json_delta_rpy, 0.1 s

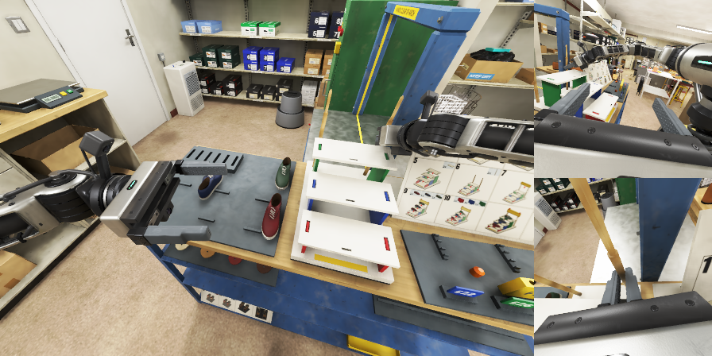R 610 -339 1035, 82 -6 -57, -7 -100 0, 10. L 305 84 1127, -2 -100 3, -100 2 0, 110. Base. Camera 122 1 1340, 72 0 -69, 1 -100 0

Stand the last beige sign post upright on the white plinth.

{"right": {"grip": 0.22}}
